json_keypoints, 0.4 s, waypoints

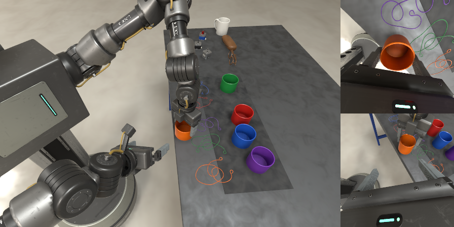R 434 212 148, -17 76 -63, 86 43 27, 110. L 437 401 58, 0 -1 -100, 99 -14 0, 80. Camera 685 32 679, -42 48 -77, 76 65 -1
{"right": {"points": [455.2, 121.6, 223.8, 378.2, 184.8, 130.5, 490.4, 240.1, 166.1]}, "left": {"points": [437.5, 401.5, 177.8, 486.5, 394.1, 57.7, 387.9, 407.6, 57.9]}}

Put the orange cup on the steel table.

{"right": {"points": [438.9, 157.1, 168.5, 368.2, 252.3, 101.0, 493.8, 274.5, 126.0]}, "left": {"points": [437.5, 401.5, 169.6, 482.7, 394.9, 49.5, 391.8, 407.3, 49.6]}}
